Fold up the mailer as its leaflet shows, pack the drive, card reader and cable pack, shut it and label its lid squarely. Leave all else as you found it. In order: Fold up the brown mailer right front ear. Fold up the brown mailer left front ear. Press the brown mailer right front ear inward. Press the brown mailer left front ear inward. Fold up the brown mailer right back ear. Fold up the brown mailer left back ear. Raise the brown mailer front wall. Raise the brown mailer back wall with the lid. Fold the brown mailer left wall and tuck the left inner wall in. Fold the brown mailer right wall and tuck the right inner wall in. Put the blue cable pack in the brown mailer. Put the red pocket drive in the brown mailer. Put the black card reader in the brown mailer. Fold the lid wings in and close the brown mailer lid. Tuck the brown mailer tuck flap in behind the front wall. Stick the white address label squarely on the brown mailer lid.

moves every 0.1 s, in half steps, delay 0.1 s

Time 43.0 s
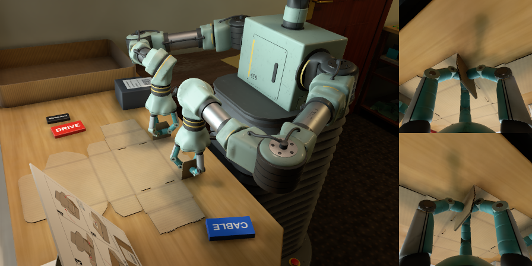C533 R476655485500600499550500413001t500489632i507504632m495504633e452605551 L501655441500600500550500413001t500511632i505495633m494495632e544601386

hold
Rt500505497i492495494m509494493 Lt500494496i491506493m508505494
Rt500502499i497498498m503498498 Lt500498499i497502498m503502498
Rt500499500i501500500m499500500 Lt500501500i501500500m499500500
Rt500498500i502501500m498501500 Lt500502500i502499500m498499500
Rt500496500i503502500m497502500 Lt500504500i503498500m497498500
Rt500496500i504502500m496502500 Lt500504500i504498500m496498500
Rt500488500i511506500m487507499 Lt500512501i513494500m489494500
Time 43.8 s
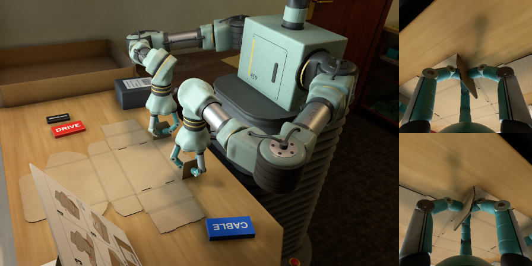C533 R476655485500600500550500413008t500485632i510506632m492506633e452605551 L502655441500600500550500413008t500514632i508494633m491494633e544601386

Rt500485501i515508500m483509499 Lt500515500i517492499m485492500
Rt500489501 Lt500511500
Rm491504500
hold
hold
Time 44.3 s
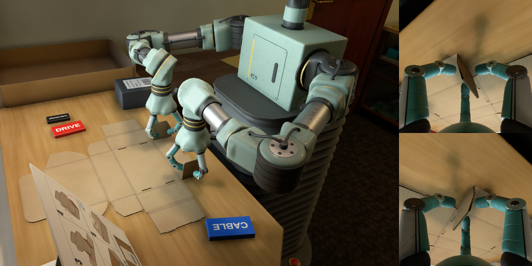C533 R476655485500600500550500413040t500471633i524514633m476514632e452605551 L502655441500600500550500413040t500528633i524486632m476486633e544601386

R501496502t500500499
L504498499
hold
R501498504
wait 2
R501498502 L502496499
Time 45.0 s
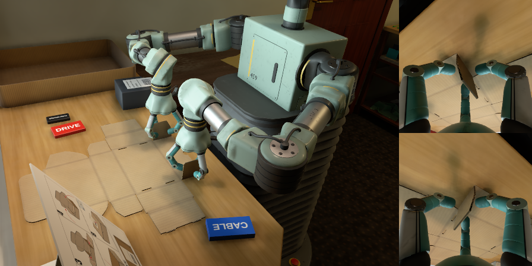C533 R476655486500600500550500413041t500472632i524514633m475514632e452605551 L502655441500600500550500413041t500528633i525486632m476486633e544601385

hold
R501496502
R501490502 L502490499
R501480502 L502480501
R502458501 L502458501
R502436501 L502436501
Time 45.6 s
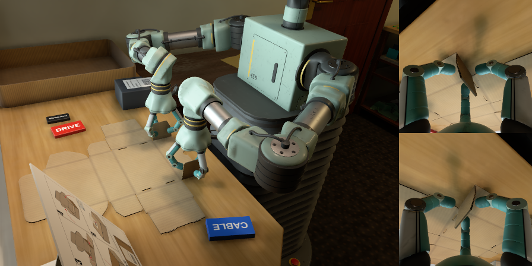C533 R476652486500600500550500413041t500472632i524514633m475514632e452604551 L502652440500600500550500413041t500528633i525486632m476486633e544599385

R502420501 L502422501
R502420501 L502420501
R502440501 L502440501
L502464501
R502484501
